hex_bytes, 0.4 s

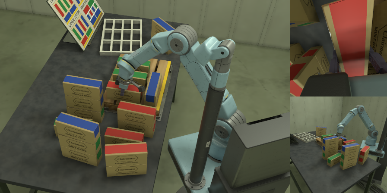R -80 1229 1244, -16 99 4, 21 -1 98, 57. Base. Camera 2072, 2 71 70, 100 -3 0

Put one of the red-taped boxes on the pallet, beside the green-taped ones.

80980280D800800800002800800800
